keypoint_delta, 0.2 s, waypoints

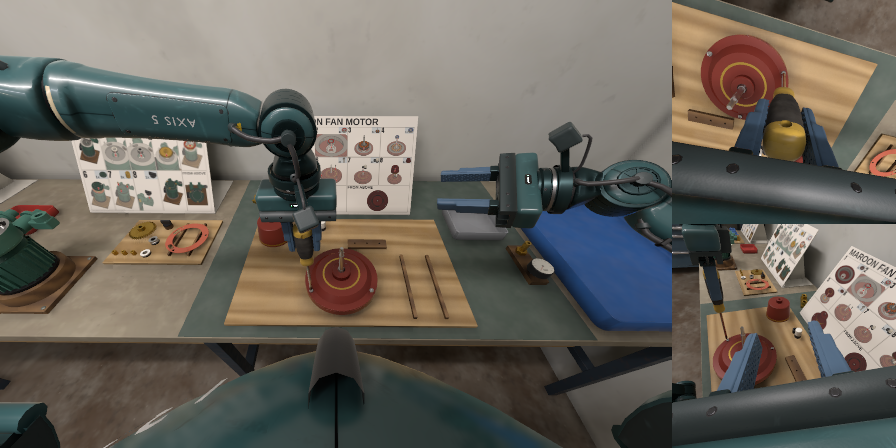R 191 245 332, -88 28 38, 29 -31 90, 50. L -56 318 275, 0 100 0, -100 0 -3, 32. Base. Head 0 45. Camera 1336, 0 70 71, 100 0 0

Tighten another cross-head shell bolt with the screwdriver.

R500500500 L500499500519500483481500517 B500500500
